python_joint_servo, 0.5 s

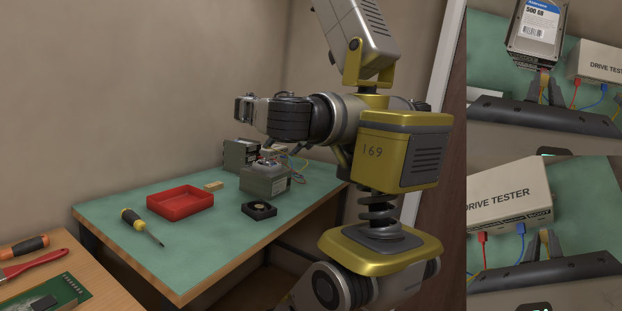R joints 76 46 -81 66 -93 46 -8, 657 -291 888, 56 27 -78, 43 -90 0, 17. L joints 90 -7 -91 69 -126 96 99, 546 -54 963, 55 25 -80, 42 -91 0, 17. Torso joints 380. Base. Camera -421 577 1184, 88 -42 -23, -42 -91 5
right.servo_j([1.321, 0.807, -1.419, 1.154, -1.628, 0.810, -0.138])
right.gripper.move(0.017)
left.servo_j([1.571, -0.114, -1.586, 1.212, -2.202, 1.672, 1.727])
left.gripper.move(0.017)
torso.move(0.380)
base.move(0.000, 0.000, 0.000)

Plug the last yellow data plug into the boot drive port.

right.servo_j([1.317, 0.742, -1.416, 1.067, -1.623, 0.803, -0.160])
right.gripper.move(0.001)
left.servo_j([1.561, -0.108, -1.595, 1.163, -2.212, 1.629, 1.690])
left.gripper.move(0.000)
